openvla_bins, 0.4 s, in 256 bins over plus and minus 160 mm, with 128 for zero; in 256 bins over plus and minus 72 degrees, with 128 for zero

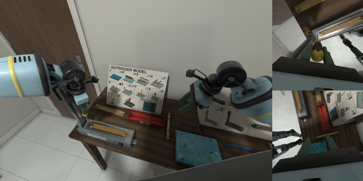R 205 66 489, -44 57 69, 30 -63 72, 50. L -259 85 532, -15 72 68, 61 61 -51, 33. Base. Head -10 41. Camera 642, 0 -75 -66

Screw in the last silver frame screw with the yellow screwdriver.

128 128 128 128 128 128 140 130 129 127 140 67 71 0 128 128 128 128 128
